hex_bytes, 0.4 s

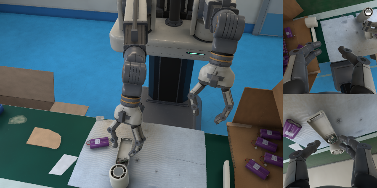R -60 680 475, -14 89 -44, 87 -10 -49, 50, tips 0 -34 146, 12 33 147, -12 33 146. L 185 539 488, -14 91 -39, -91 4 42, 45, tips 0 31 145, 12 -30 146, -12 -30 146. Camera 1503, 0 68 73, 100 1 0

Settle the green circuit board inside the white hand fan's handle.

7DC7CE8056A782952E9A3800800800800800800800800800800800800800800800A38800800800800800800800800800
